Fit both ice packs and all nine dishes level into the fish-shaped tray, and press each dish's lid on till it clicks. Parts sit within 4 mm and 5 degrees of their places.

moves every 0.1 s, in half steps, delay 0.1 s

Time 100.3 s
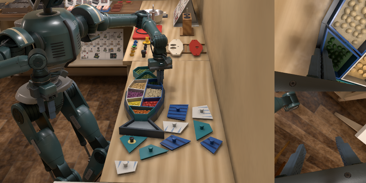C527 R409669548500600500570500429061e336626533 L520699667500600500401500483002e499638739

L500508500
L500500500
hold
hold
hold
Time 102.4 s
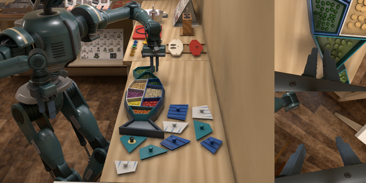C527 R409669548500600500570500429061e336626533 L511689690501600500403501523012e482626759

L457522615501560501500
L462522605501554501500e400450548
L474522577499538501500
L483522546499524501500
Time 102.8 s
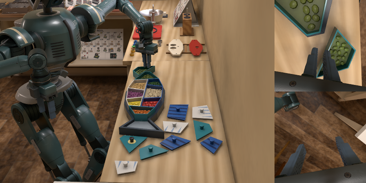C527 R409668548500600500570500429061e336626533 L503694712501600499418501557012e461615770

L492514521501512501500
L498504507
hold
hold
L503518503
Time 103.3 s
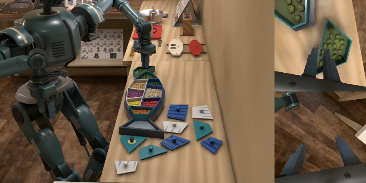C527 R409669548500600500570500429061e336626533 L502696715500600500421500562012e459614770

L505536506
L504542504
L501534501
L500520500501500499500
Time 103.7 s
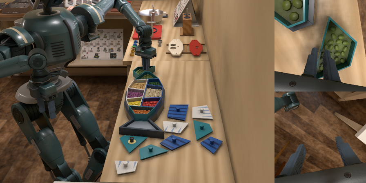C527 R409669548500600500570500429061e336626533 L503703715500600500421500562012e463615769

hold
hold
L500500500500500500488
hold
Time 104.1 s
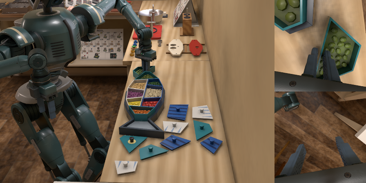C527 R409669548500600500570500429061e336626533 L503705715500600500421500562012e463615769

hold
hold
hold
hold
L500478500
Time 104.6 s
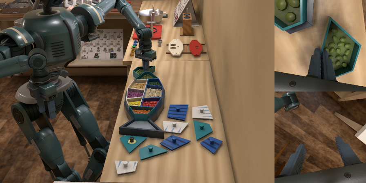C527 R409669548500600500570500429061e336626533 L503705715500600500421500562002e463615769

L501454499
L500428489500502500500
L498414472500506500500
L496422440500514500500
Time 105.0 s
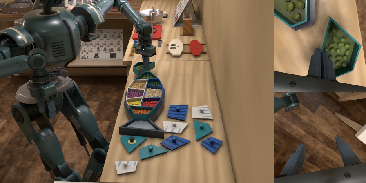C527 R409668548500600500570500429061e336626533 L503693714500600500422500562002e460614770

L494444409500520500500e566542476
L493470388501526501500
L493486380500528500500
L491496377499528501500
